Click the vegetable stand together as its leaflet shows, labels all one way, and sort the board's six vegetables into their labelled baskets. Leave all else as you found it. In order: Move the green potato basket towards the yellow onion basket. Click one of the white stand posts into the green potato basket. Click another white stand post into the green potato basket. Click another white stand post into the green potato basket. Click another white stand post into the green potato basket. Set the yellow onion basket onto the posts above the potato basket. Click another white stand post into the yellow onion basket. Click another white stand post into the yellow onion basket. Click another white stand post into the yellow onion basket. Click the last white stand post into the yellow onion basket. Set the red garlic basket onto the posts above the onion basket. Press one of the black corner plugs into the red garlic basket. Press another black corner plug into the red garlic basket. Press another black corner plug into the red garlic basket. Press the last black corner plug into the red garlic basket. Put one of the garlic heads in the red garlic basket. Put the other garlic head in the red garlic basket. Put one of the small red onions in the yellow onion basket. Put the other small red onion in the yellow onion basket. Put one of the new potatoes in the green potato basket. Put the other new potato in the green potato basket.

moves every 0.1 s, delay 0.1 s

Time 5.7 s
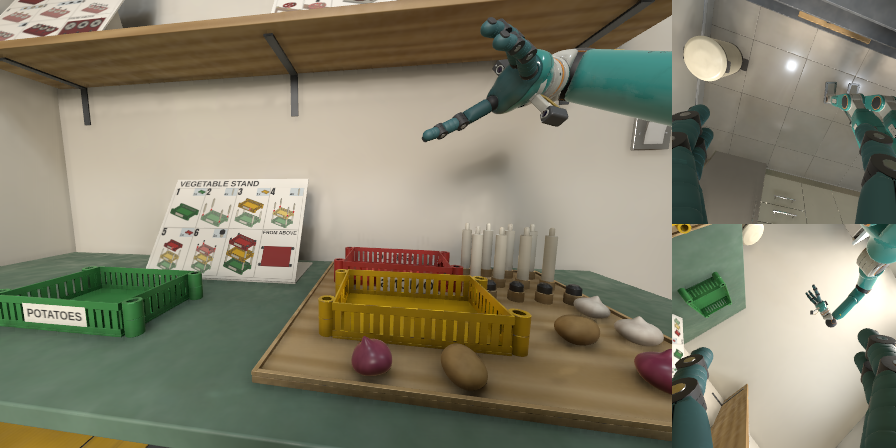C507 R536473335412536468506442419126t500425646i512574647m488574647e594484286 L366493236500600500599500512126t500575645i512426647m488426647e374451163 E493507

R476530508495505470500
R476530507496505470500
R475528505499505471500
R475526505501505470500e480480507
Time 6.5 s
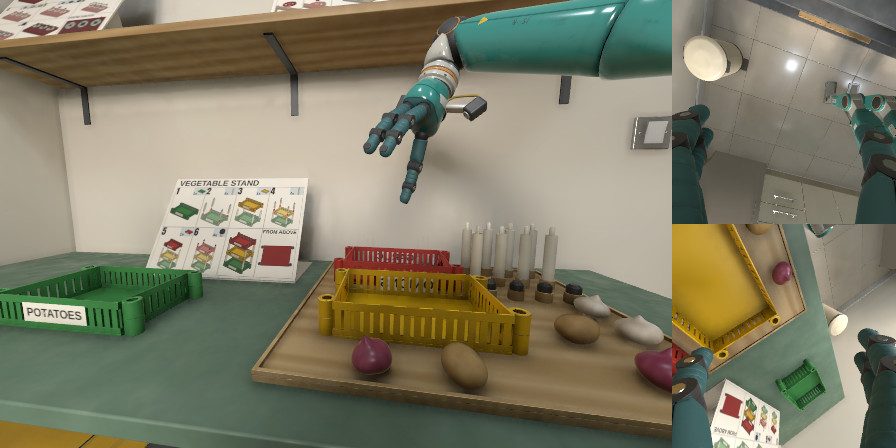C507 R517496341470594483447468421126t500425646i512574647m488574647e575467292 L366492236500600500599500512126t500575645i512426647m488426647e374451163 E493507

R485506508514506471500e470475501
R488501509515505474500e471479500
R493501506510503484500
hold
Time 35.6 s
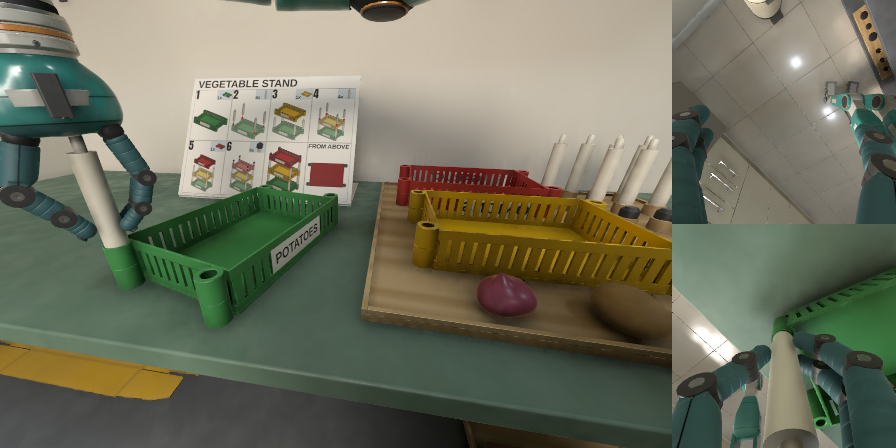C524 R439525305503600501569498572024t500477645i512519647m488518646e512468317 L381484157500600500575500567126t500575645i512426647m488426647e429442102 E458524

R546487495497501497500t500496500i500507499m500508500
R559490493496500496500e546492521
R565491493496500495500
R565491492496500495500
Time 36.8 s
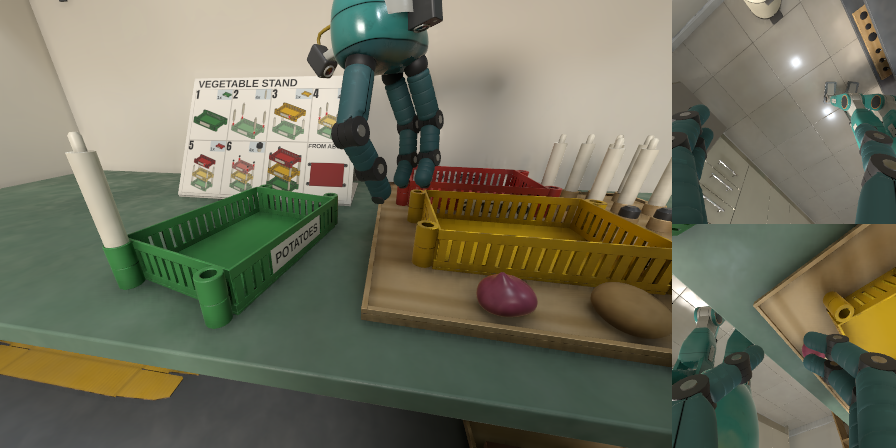C524 R518512302518598487569497572035t500473645i512525646m488525647e582455323 L381484157500600500574500567126t500575645i512426647m488426647e429442102 E458524

R556493535503500504500
R552494539504500505500
R551494542505500505500
R551493542505500505500e534476454
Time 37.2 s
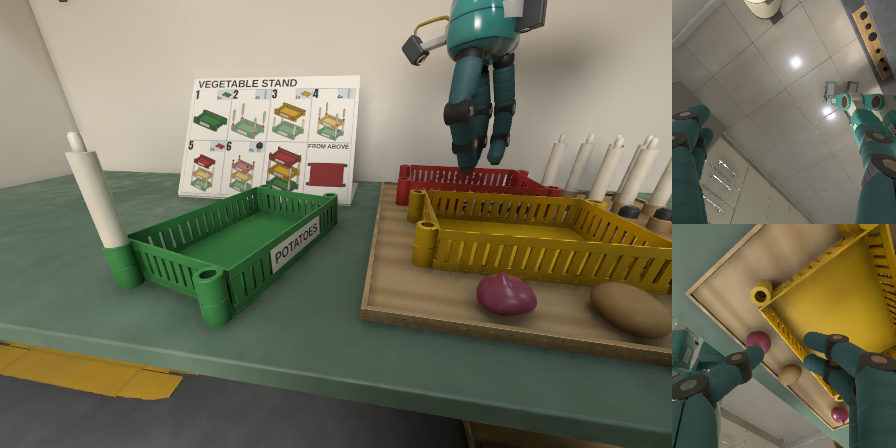C524 R544509321509599494570498572035t500473645i512525646m488525647e607442303 L381484157500600500574500567126t500575645i512426647m488426647e429442102 E458524

R551493542504500505500
R550494542504500505500
R551495542504500504500
R550494542503499503500
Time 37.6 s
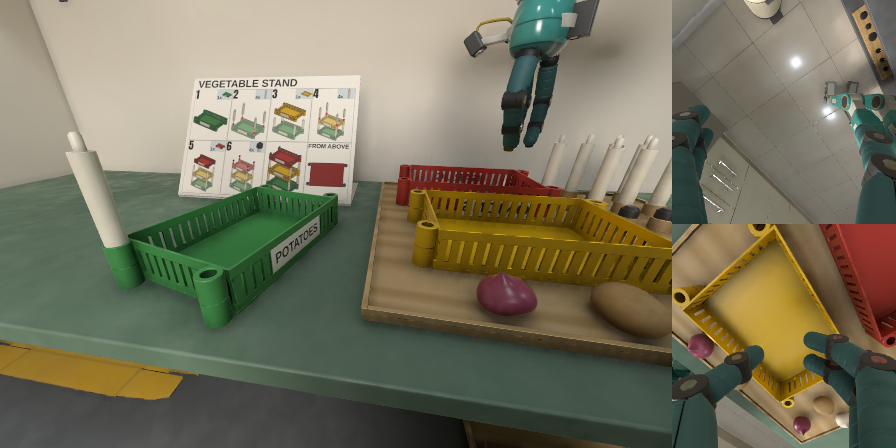C524 R563506338502600498570500571035t500473645i512525646m488525647e616435288 L381484157500600500574500567126t500575645i512426647m488426647e429442102 E458524

R550494542502499501500
R550495542
R550495542e497508511
R549494542
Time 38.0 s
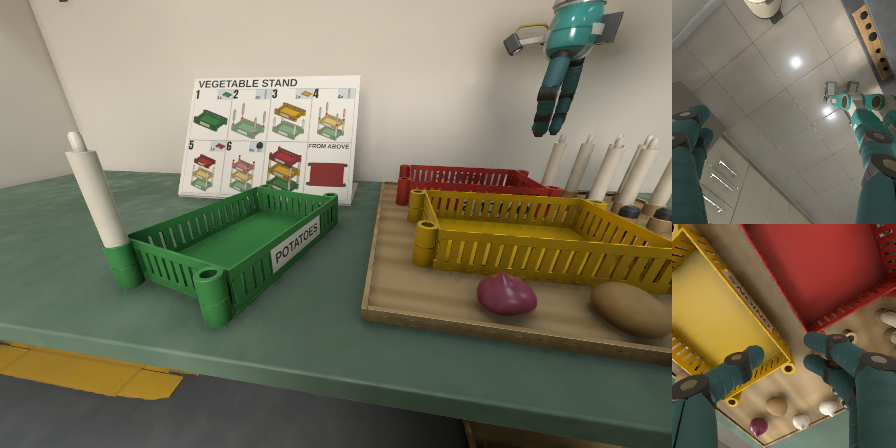C524 R588503359500600500570500572035t500473645i512525646m488525647e616436289 L381484157500600500575500567126t500575645i512426647m488426647e429442102 E458524

R549494543
R548495542500500499500
R542497536
R535498531
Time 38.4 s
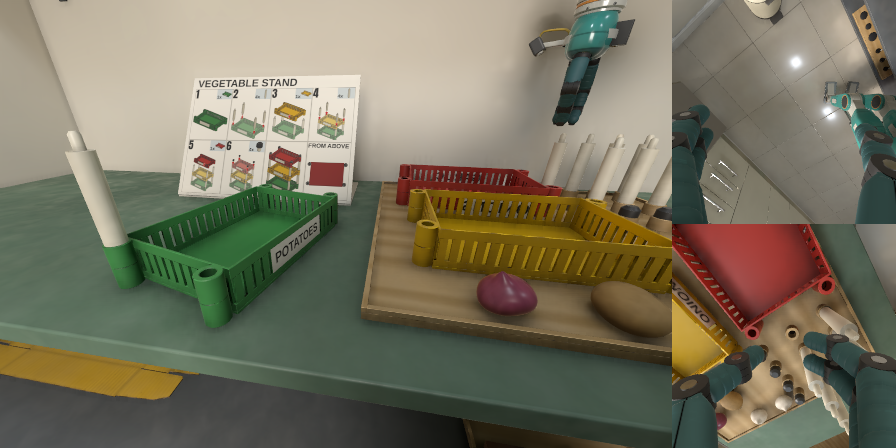C524 R608501376500600500570500572035t500473645i512526646m488525647e611441299 L381483157500600500575500567126t500575645i512426647m488426647e429442102 E458524

R530502528
R522516521
R513530513
R505537506
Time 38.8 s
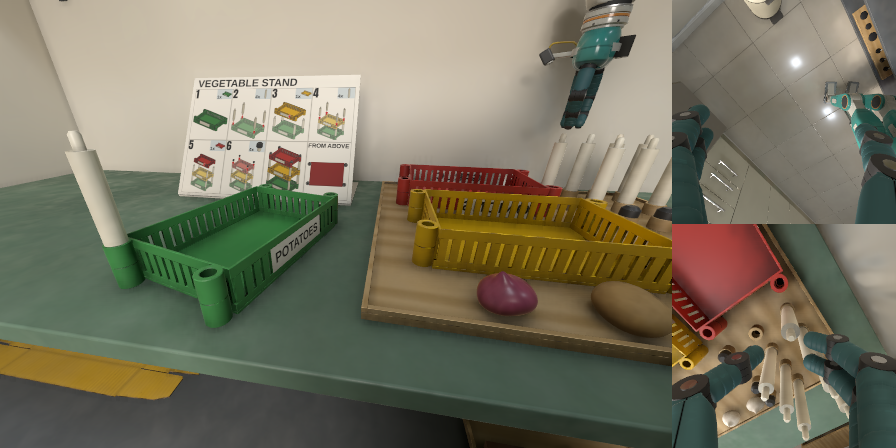C524 R616510384500600500570500572035t500473645i512526646m488525647e604449309 L381483157500600500575500567126t500575645i512426647m488426647e429442102 E458524

R501537502
R500536500
R499536500
R500534501
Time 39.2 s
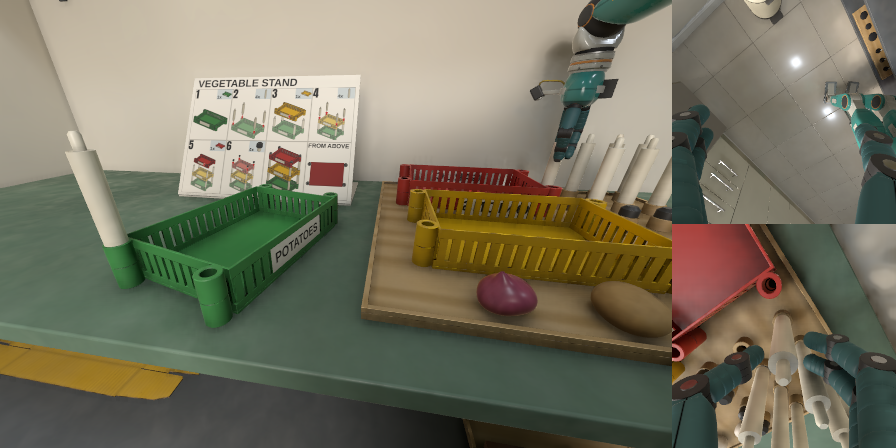C524 R616524384500600500570500572035t500473645i512526646m488525647e604453311 L381483157500600500575500567126t500575645i512426647m488426647e429442102 E458524

R499529501
R500517500
hold
hold
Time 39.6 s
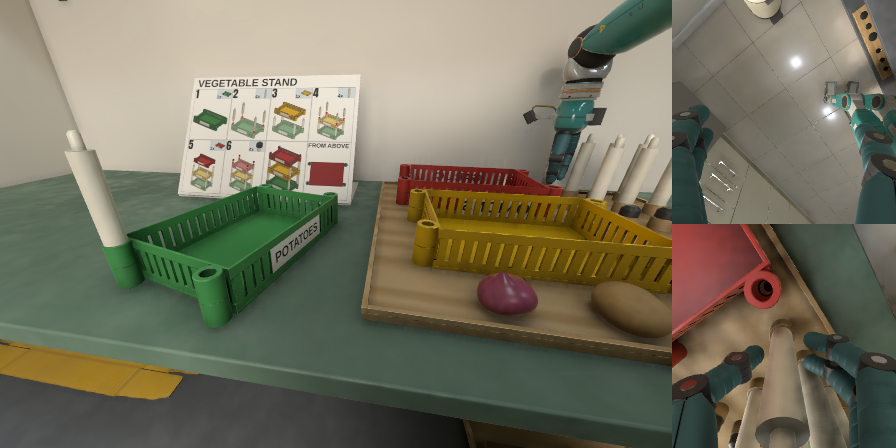C524 R616532384500600500570500571035t500473645i512526646m488525647e603456312 L381483157500600500575500567126t500575645i512426647m488426647e429442102 E458524

hold
R499501501
R498502503
R498502502
hold
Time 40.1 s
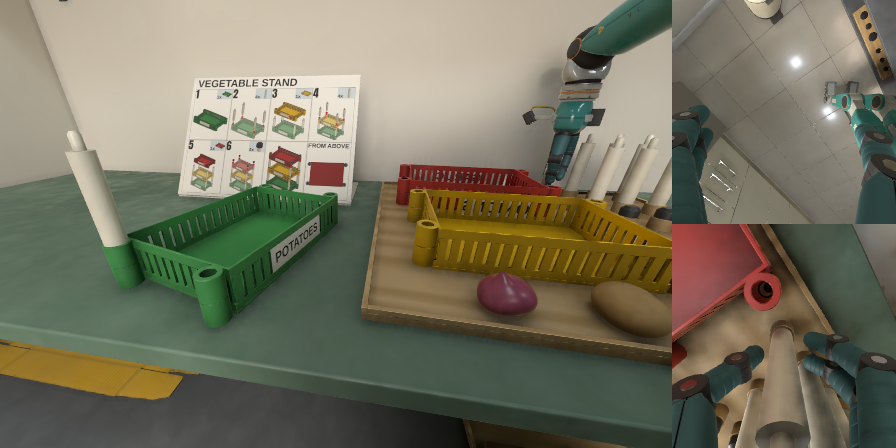C524 R616533385500600500570500572035t500473645i512526646m488525647e603457312 L381483157500600500575500567126t500575645i512426647m488426647e429442102 E458524

hold
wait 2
Rt500504500i500496500m500495500
hold
Rt500504500m500495500
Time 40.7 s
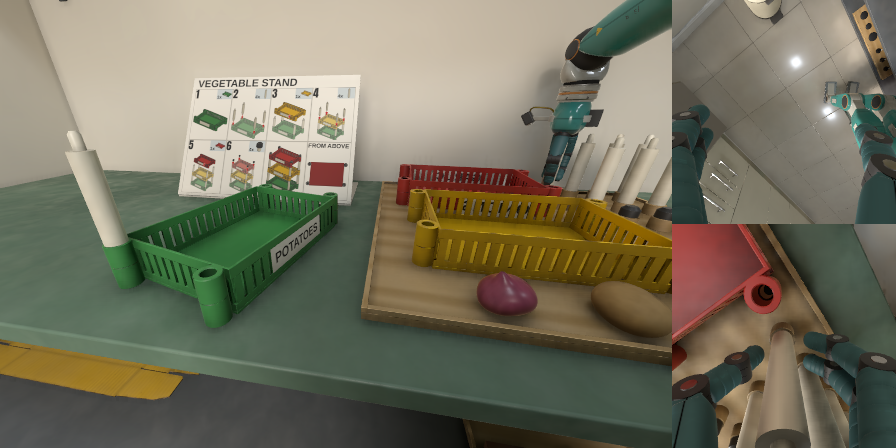C524 R616533385500600500570500572032t500475645i512524646m488523647e603457312 L381483157500600500575500567126t500575645i512426647m488426647e429442102 E458524

Rt500504500i500496500m500495500
Rt500504500m500495500
Rt500504500i500496500m500495500
Rt500504500i500496500m500495500
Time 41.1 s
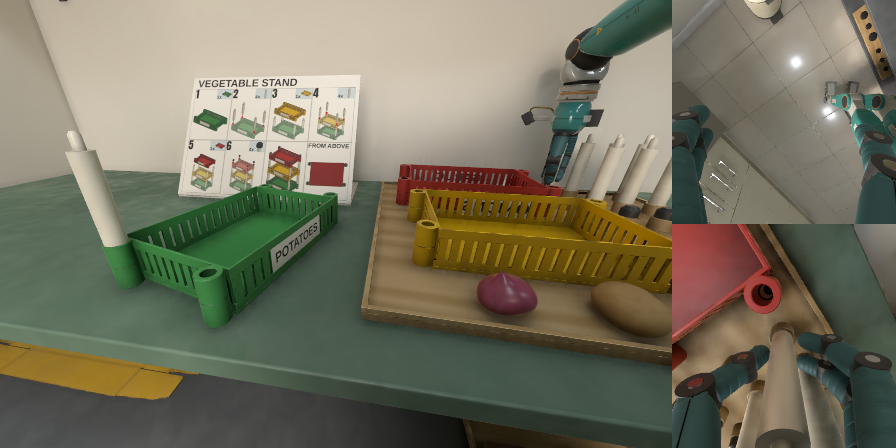C524 R616533385500600500570500571021t500480645i512519646m488517647e603457312 L381483157500600500575500567126t500575645i512426647m488426647e429442102 E458524

Rt500504500m500495500
Rt500499500i500496500m500495500
Ri500496500m500495500
Rm500495500
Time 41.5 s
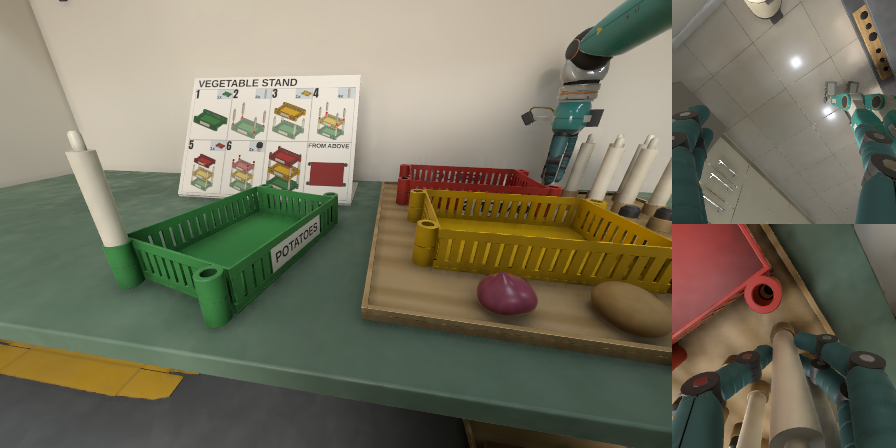C524 R616533385500600500570500571016t500481645i512516646m488512647e603457312 L381483157500600500575500567126t500575645i512426647m488426647e429442102 E458524

Ri500496500m500495500
Rt500505499i500498500m500497499
Rt500514495i500492497m500491496
Rt500521491i500487494m500487493
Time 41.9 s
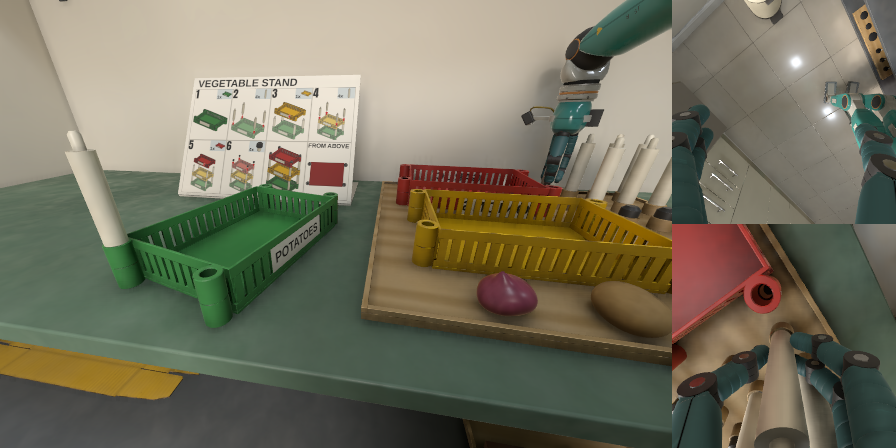C524 R616533385500600500570499571012t500482645i512513646m488509647e603457312 L381483157500600500575500567126t500575645i512426647m488426647e429442102 E458524

Rt500520491i500486494m500486493
R500491500t500520491i500484493m500485493
R500475500
R494462499
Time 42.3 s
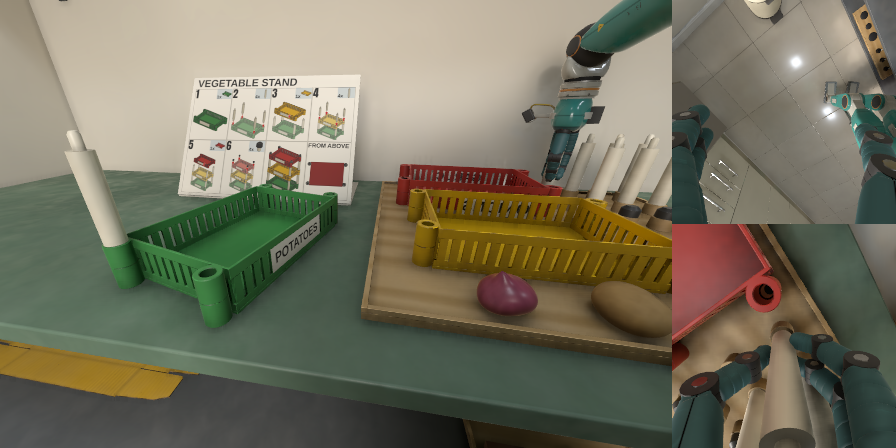C524 R616528385500600500570499572011t500483645i512513646m488508646e603455312 L381483157500600500575500567126t500575645i512426647m488426647e429442102 E458524

R482458498
R465466496
R448482494
R438494492t500521491i500483493
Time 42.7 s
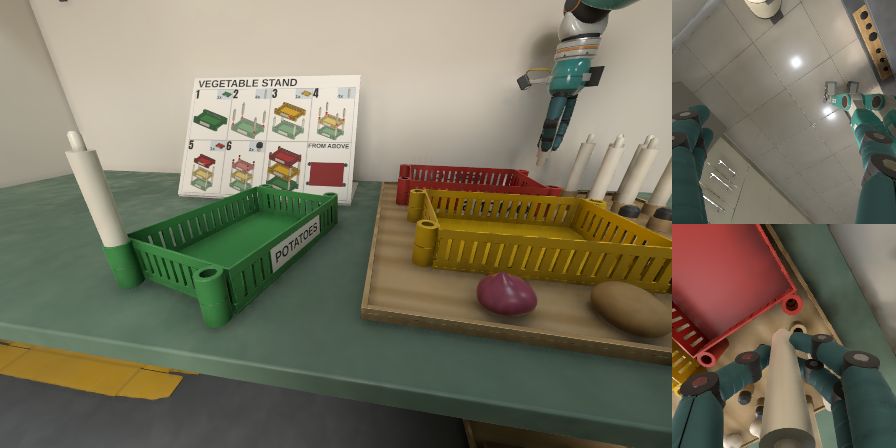C524 R601514383501600500570499572010t500483645i512513646m488507646e605448308 L381483157500600500575500567126t500575645i512426647m488426647e429442102 E458524

R436499492t500522490i500483492m500485493
R436501492500500501500
R435501492i500482492
R434501492e484503513
